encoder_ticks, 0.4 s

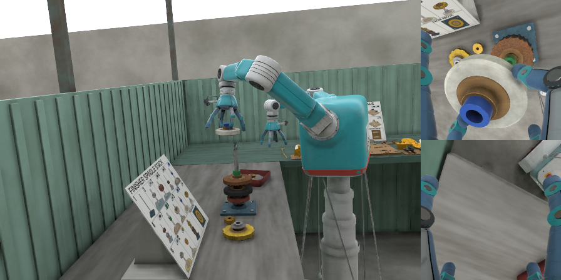R joints 70 85 -65 120 95 -84 -38, 394 -351 915, 1 0 -100, 1 100 0, 126, tips 0 -73 123, 73 0 123, 0 72 123, -72 0 123. L joints 137 81 -112 112 -64 100 5, 376 355 1116, -2 28 -96, 73 -66 -20, 60, tips 0 37 122, 79 0 121, 0 -37 122, -75 0 122. Torso joints 386. Base. Camera -199 1695 1324, 43 -89 -17, -90 -42 -7
2845,3017,1307,3416,3132,1096,1610,126,0,-73,123,73,0,123,0,72,123,-72,0,123,3611,2973,777,3327,1321,3190,2102,60,0,37,122,79,0,121,0,-37,122,-75,0,122,386,0,0,2048

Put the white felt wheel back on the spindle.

2843,3017,1306,3416,3130,1098,1610,126,0,-73,123,72,0,123,0,72,123,-72,0,123,3612,2999,763,3416,1316,3151,2140,45,0,7,110,79,0,121,0,4,103,-75,0,121,387,0,0,2048
